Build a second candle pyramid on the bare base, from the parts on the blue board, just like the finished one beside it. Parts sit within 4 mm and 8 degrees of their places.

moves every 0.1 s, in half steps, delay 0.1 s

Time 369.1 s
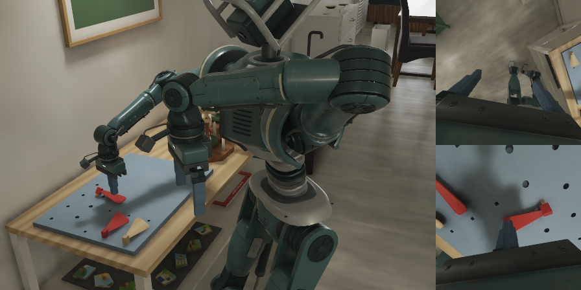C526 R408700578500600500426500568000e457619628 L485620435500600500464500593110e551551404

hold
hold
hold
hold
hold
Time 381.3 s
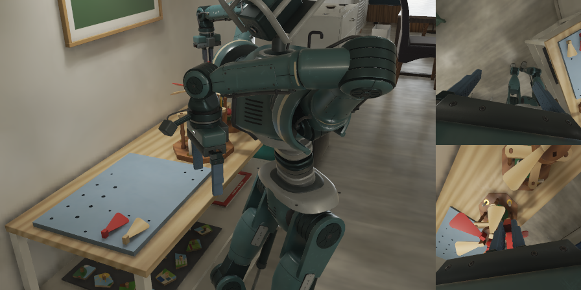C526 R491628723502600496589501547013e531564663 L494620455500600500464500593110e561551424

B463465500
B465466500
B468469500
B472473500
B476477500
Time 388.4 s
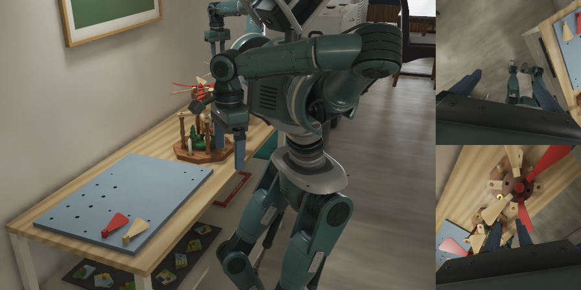C526 R500628747501600496588501547030e538564686 L505620477500600499464500593110e571551446

B537534500
B539537500
B540538500
B541538500
B541538500
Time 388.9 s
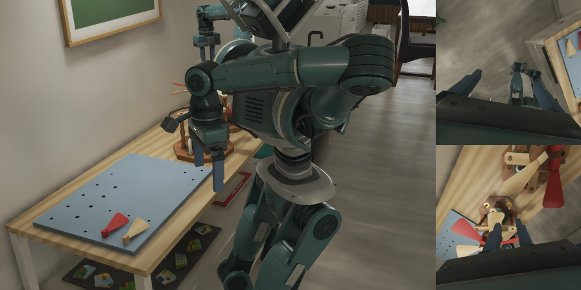C526 R488628723501600496589501546030e527564662 L492620453500600500464500593110e559551422

B541538499
B539536499
B537534500
B534532500
B531529500
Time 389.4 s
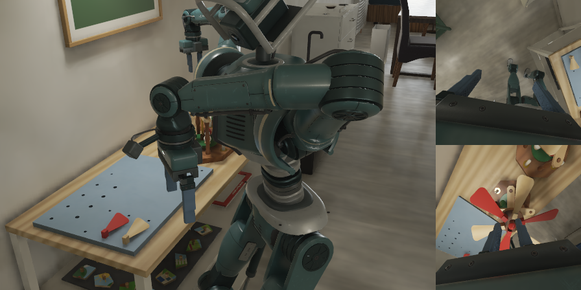C526 R476628697501600496589501546030e514564636 L479620427500600500464500593110e546551396

B527526500
B523522500
B519517499
B514512499
B508507500
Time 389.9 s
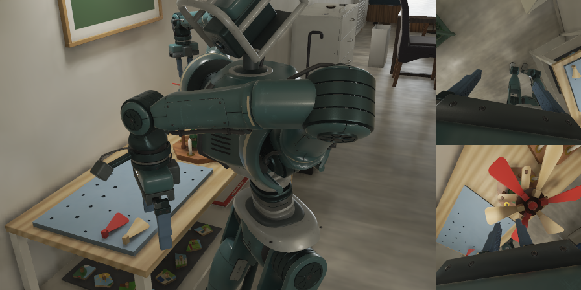C526 R467628680501600496589501546030e505564619 L471620410500600500464500593110e537551379

hold
hold
hold
hold
hold
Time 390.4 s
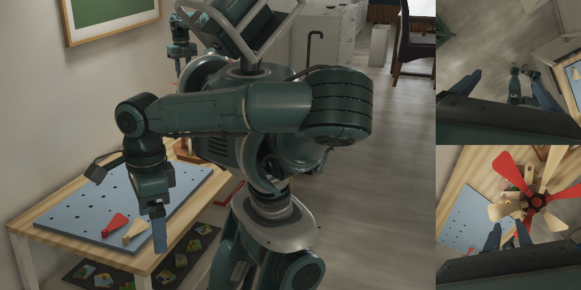C526 R466628678501600496589501546030e504564617 L470620409500600500464500593110e536551377

hold
hold
R487510477500490500500
R474520451500478500500
R460530424500466500500
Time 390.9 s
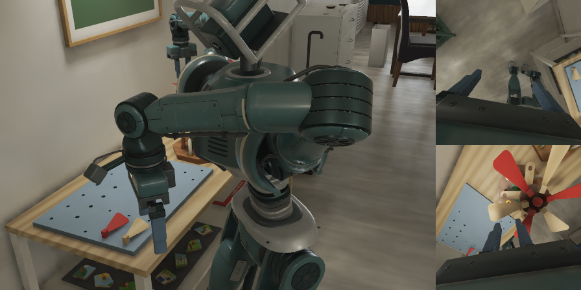C526 R465629676501600496587501548030e505564616 L470620409500600499464500593110e536551377

R450536410500460502500
R445540400500456502500
R447540400500456500500
R449542398498456500500
R451542397498456502500e496504502
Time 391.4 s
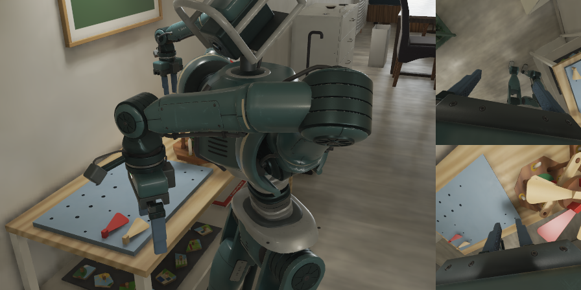C526 R453638653502600497565500576030e509559613 L470620408500600499464500593110e536551377

R453542397498456502500e491506505
R453540397498456502500e479508509
R455542397500456500500e471508512
R457542397500456502500
R460542394498454502500
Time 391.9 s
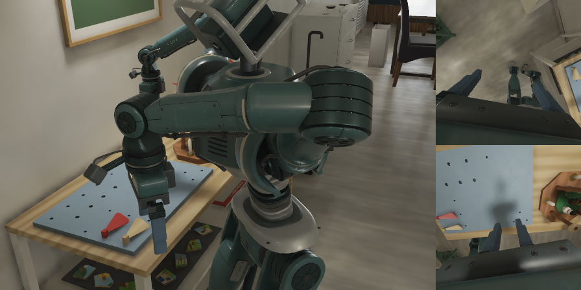C526 R441649626503600498529501596030e504560614 L470620408500600499464500593110e536551377

R464542394498454500500
R466542391498456500500
R468542391498456500500
R472542391498456502500
R476542390498456502500
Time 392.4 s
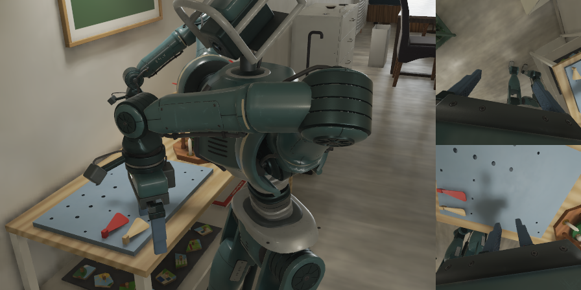C526 R431660597503600499488502599030e490566618 L470620408500600499464500593110e536551377

R480540388498456500500
R484540387498454500500
R490542388498454500500
R494542388498456502500
R498540387498458502500
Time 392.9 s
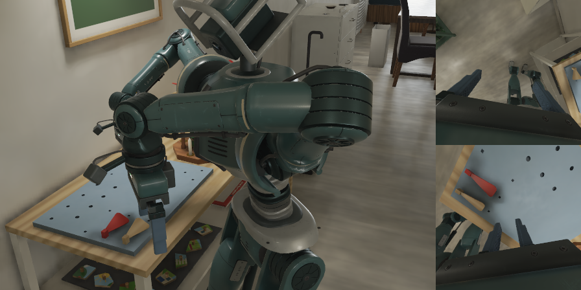C526 R427671568503600499449502586030e469585620 L470620408500600500464500593110e536551377

R498540387498458500500
R497540385498456500500e426624445
R497542385498456500500
R498546387498454500500
R499552397498458500500
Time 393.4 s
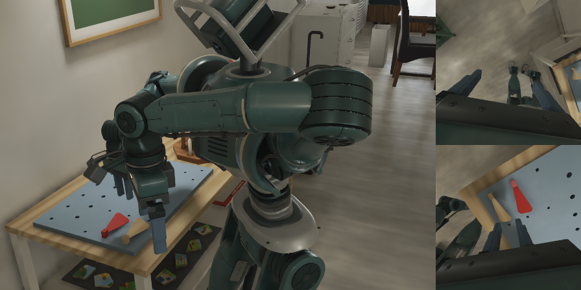C526 R426682538503600499419503559030e450618608 L470620408500600499464500593110e536551377

R501558431500474500500
R502558467500490500500
R501540492
hold
hold
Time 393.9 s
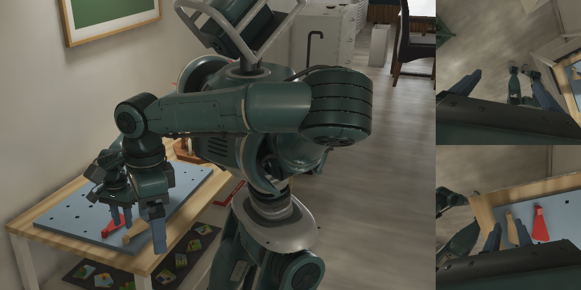C526 R426696522503600499409503541030e444633595 L470620408500600499464500593110e536551377

hold
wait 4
R500500502
hold
hold
hold
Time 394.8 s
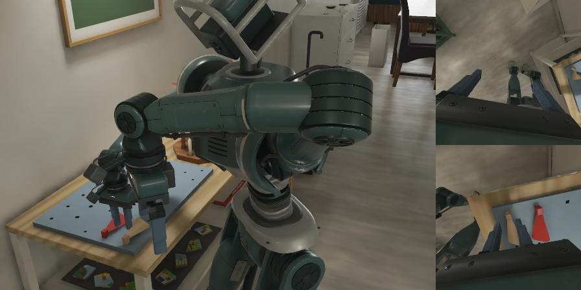C526 R426696523503600499409503541030e444633595 L470620408500600500464500593110e536551377

R500516502
R500534502500502500500
R502548502
R502550502
R500544502
